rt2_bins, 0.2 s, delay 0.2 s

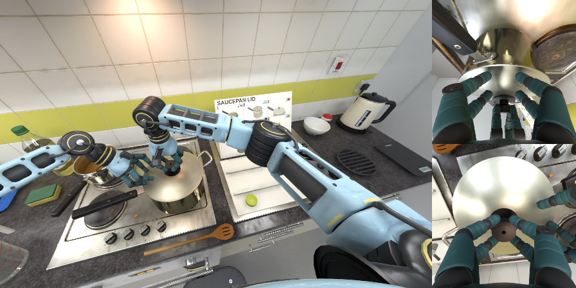R 485 57 194, 0 -1 -100, 18 98 -1, 12, tips 21 -13 129, 19 16 130, -19 16 130, -19 -16 130. L 487 146 166, -2 -57 -82, 100 -4 0, 37, tips 18 26 130, 19 -28 130, -19 -28 131, -19 28 131. Base. Camera 130 -20 621, 68 -19 -71, -26 -97 0

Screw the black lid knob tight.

0 127 128 128 128 128 160 157 127 126 128 128 131 128 128 130 128 128 125 128 128 128 128 128 128 128 161 128 128 128 128 128 128 128 128 128 128 128 128 128 128 128
